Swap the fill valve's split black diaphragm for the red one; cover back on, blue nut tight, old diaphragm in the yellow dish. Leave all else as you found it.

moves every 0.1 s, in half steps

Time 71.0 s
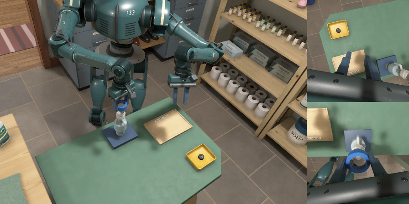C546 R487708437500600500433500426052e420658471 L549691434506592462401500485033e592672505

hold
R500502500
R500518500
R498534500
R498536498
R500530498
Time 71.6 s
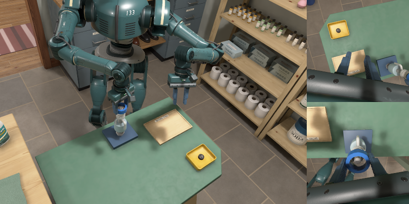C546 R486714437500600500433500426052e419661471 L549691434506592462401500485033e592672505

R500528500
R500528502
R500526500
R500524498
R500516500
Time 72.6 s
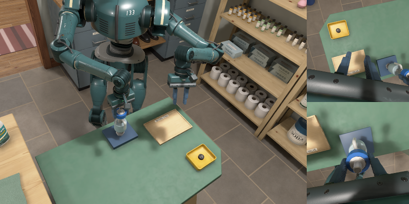C546 R486721437500600500413499451052e420665471 L549691434506592462401500485033e592672505

R500504500500608498500
R500504500500608498500e500516502
R500504500500608498500
R502504500500608498500
R502504500500608498500
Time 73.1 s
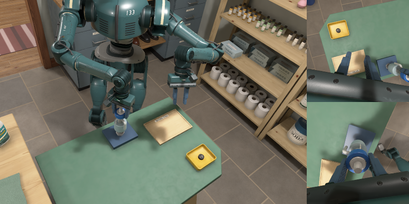C546 R486721437499600500412499548052e421667472 L549691434506592462401500485033e592672505

R502504500500608498500
R502504500498608498500
R502504500498608498500
R502504500498608498500
R502504500498606498500
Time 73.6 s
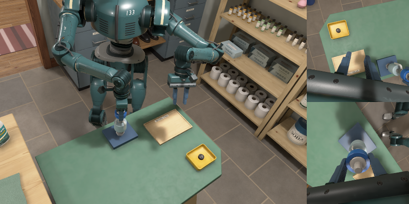C546 R486721437499600501484499599052e421669472 L549691434506592462401500485033e592672505

R502504500498608498500e498520504
R502502500498608498500
R502502500498608498500
R500502500498608500500
R500502498498608500500
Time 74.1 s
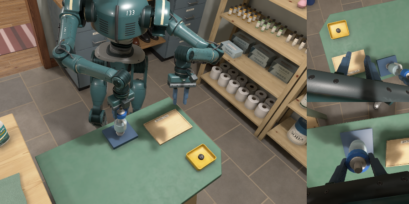C546 R486721437500600501581500558052e421672473 L549691434506592462401500485033e592672505

R500502498498606500500
R500502498498608500500
R500502500498608500500e504520506
R500502500498608500500
R500502500498610500500
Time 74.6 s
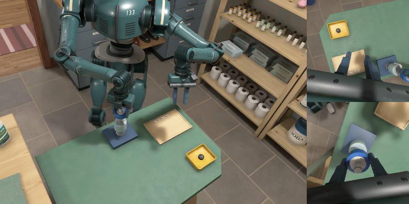C546 R486721437500600501593500463052e422676474 L549691434506592462401500485033e592672505

R500502500500608500500
R500502500500606500500
R500502500500608500500
R500502500500608500500
R500502500500598500500
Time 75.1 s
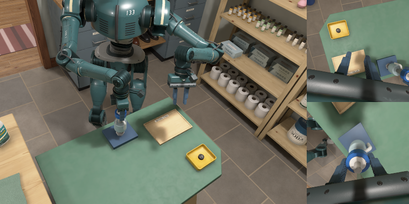C546 R487722437500600500518500402052e424680475 L549691434506592462401500485033e592672505

R500502500500564500500
hold
R500502500500504500500
hold
hold
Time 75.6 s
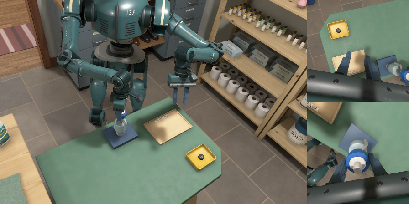C546 R487722437500600500489500401052e424681476 L549691434506592462401500485033e592672505

R500502500500500500510
R500502500500500500509
hold
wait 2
R500498500
R500498500500492500500
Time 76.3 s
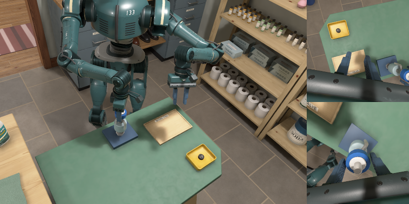C546 R487722437500600500489500401061e424681476 L549691434506592462401500485033e592672505

R500498500500454500500e500498498
R500498500500414500500
R500500500500396500500
R500500500500392500500
R500500500500390500500
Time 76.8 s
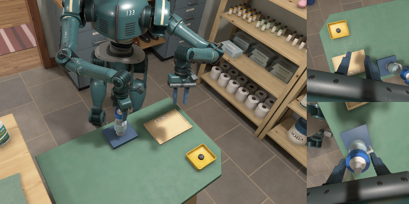C546 R487722437500600500551500414061e423678475 L549691434506592462401500485033e592672505

R500500500498390500500
R500500500498392500500
R500500500500394500500
R500498500500394502500
R500500500500392500500
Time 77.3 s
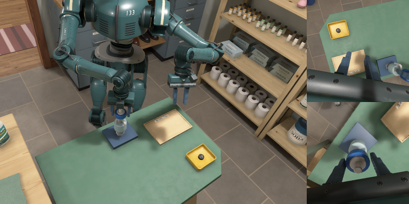C546 R487721437500600500599500510061e421674473 L549691434506592462401500485033e592672505

R500500500500392500500e498494498
R500500500500392500500
R502500500500390500500
R500500498500390500500
R500500498500394500500
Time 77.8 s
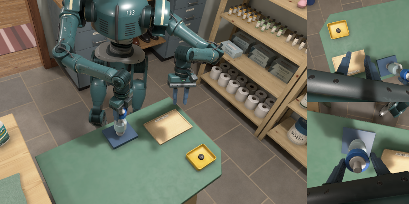C546 R487722437500600500542500591061e421671473 L549691434506592462401500485033e592672505

R500500500500392500500
R500500500498392500500
R500498500498392500500
R498500500500392502500
R500500500500394500500
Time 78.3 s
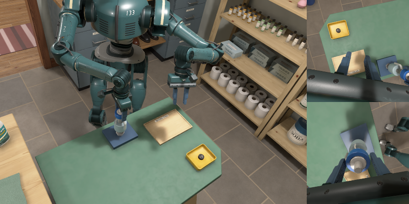C546 R486721437500600500444500583061e420668472 L549691434506592462401500485033e592672505

R502500500500394500500
R500500500500392502500
R500500500500390502500e502498500
R500500500500392500500
R500500500500392500500
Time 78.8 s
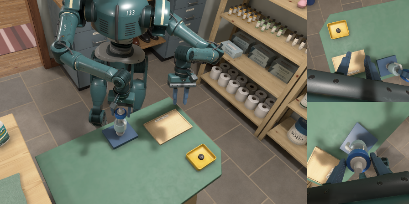C546 R487721437500600500400500495061e420666472 L549691434506592462401500485033e592672505

R500500500500398500500
R500500500500438500500
hold
hold
R500500500500500500482
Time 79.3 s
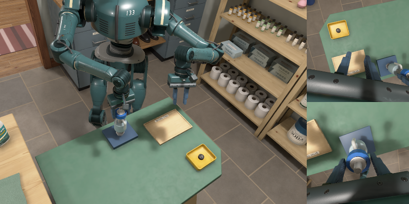C546 R487722437500600500414500449061e420665471 L549691434506592462401500485033e592672505

hold
hold
hold
R500500502500508500500
R500500502500546500500
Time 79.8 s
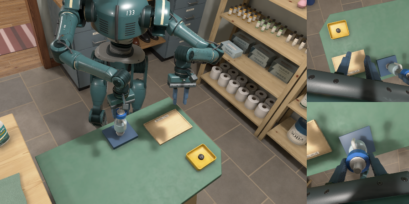C546 R486722436500600500413500451053e420665471 L549691434506592462401500485033e592672505

R502500502500588500500
R502500502500606500500
R502500502500610498500
R502500502500612498500
R502500502500610498500e502516502
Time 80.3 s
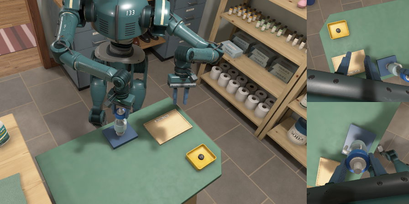C546 R486722436500600500410500543053e420666472 L549691434506592462401500485033e592672505

R502500502500610498500
R502498500500610498500
R504498500500608498500
R504498500500610498500
R504498500500612498500
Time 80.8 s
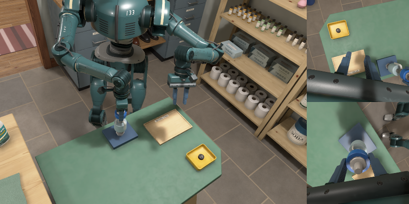C546 R486722437499600500491500600053e421669472 L549691434506592462401500485033e592672505

R504498500498610498500
R504498500498610498500
R504498498498610498500e502516504
R502498498498610498500
R502498498498612498500
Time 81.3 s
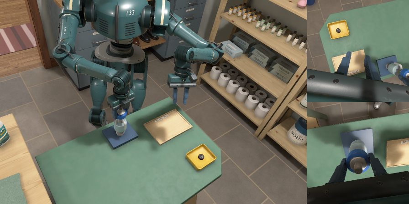C546 R486722437499600501582500558053e421672473 L549691434506592462401500485033e592672505

R502498498498612498500
R502498498498610498500
R502498498498610500500
R502498498498608500500
R500498498498610500500e506520506
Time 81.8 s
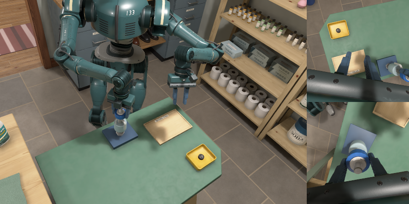C546 R486722437500600501591501458053e422675474 L549691434506592462401500485033e592672505

R500498498498612500500
R500498498498610500500
R500498498498612500500
R500498498498610500500
R500498500500602500500
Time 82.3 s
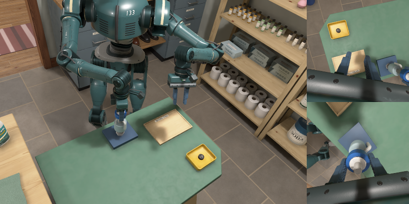C546 R487722437500600500508500400053e424680476 L549691434506592462401500485033e592672505

R500498500500562500500
R500498500498522500500
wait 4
R498496500
hold
hold
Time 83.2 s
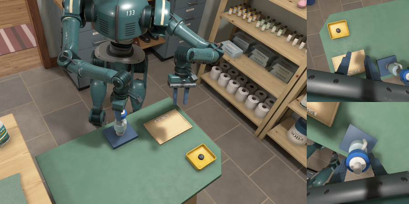C546 R487722437500600500480500402053e424681476 L549691433506592462401500485033e592672505

R498496500500500500510
R498496500500500500508
hold
R500500500
R500500500500474500500
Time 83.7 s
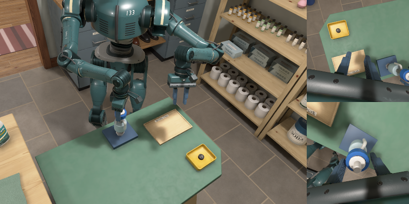C546 R486721437500600500480500402061e424681476 L549691434506592462401500485033e592672505

R500500502498430500500
R500500500498402500500
R502500500500392500500
R500500500500390502500
R500500500500390502500e496490498
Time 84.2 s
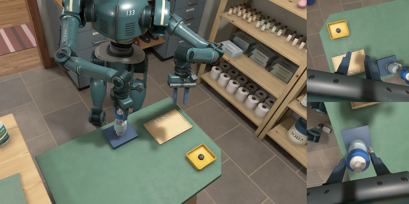C546 R486721437500600500570500429061e422677474 L549691434506592462401500485033e592672505

R500500500500388500500
R500500500500390500500
R500500500500390500500
R500500500500390500500
R500500500500390500500
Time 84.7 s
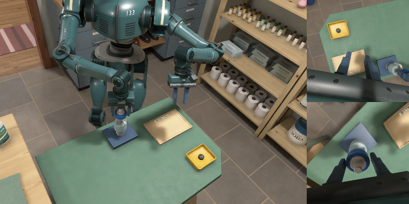C546 R486721437500600500599500514061e421674473 L549691434506592462401500485033e592672505

R500498500500390500500
R500500500500390500500
R500500500500390500500
R500500500498388500500
R500500500500390500500
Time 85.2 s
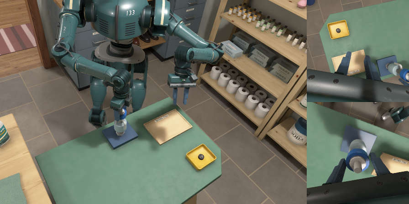C546 R486721437500600500527500596061e420670472 L549691434506592462401500485033e592672505

R500500500500388500500e502496498
R502498500500390500500
R500500500500392500500
R500500500500390500500
R500500500500390500500
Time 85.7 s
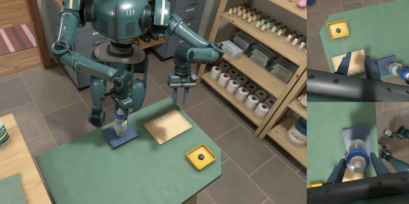C546 R487721437500600500438500579061e420668472 L549691434506592462401500485033e592672505

R500500500498390500500
R498500498498390502500
R500500500500392502500
R502500500500390500500
R500500500500390500500
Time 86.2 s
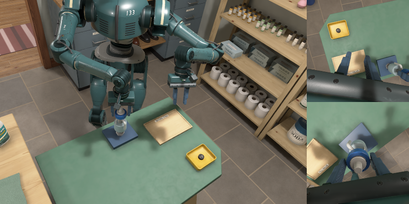C546 R487721437500600500403500476061e420665472 L549691434506592462401500485033e592672505

R500498500500414500500
R500500500500460500500
R500500500
hold
R500500500500500500482
hold
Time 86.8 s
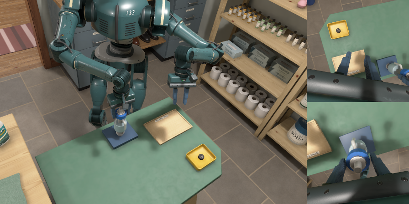C546 R486721437500600500414500450060e420664471 L549691434506592462401500485033e592672505

hold
hold
hold
hold
R502500500500524500500
R502500500500570500500e502510502
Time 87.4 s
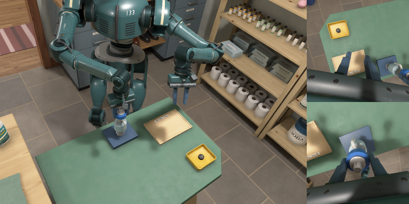C546 R486721437500600500410500456053e420664471 L549691434506592462401500485033e592672505

R502500500500600500500
R502500500502610500500
R502500500500610498500
R502500500500610498500
R502500500500610498500
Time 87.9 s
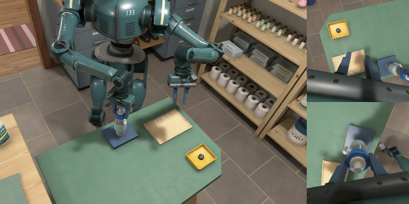C546 R486721437500600500414500551053e420666472 L549691434506592462401500485033e592672505

R502500500500612498500
R502500500500610498500
R502500500500610498500e498516504
R502500500500610498500
R502500500500612498500
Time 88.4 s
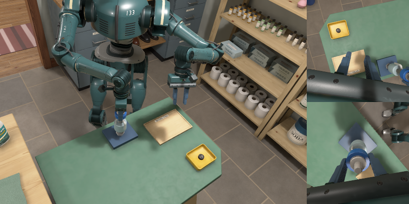C546 R486721437499600500492500600053e421669472 L549691434506592462401500485033e592672505

R502498500498610498500
R502498500498610498500
R502498500498610498500
R502498500498610498500
R502498500500610498500e504518504
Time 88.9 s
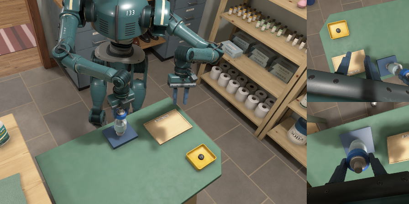C546 R486721437500600500588500548053e421672473 L549691434506592462401500485033e592672505

R502498500500610500500
R500498500500610500500
R500498500500608498500
R500498500500610500500
R500498500500610500500
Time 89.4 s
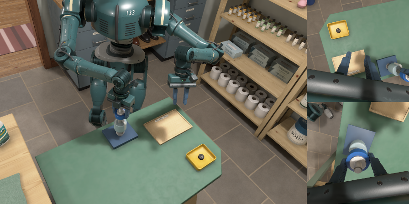C546 R486721437500600500585501448053e422676474 L549691434506592462401500485033e592672505

R500498500500610498500
R500498500500610498500e508520507
R500498500500610500500
R500498500500610500500
R500498500498586498500
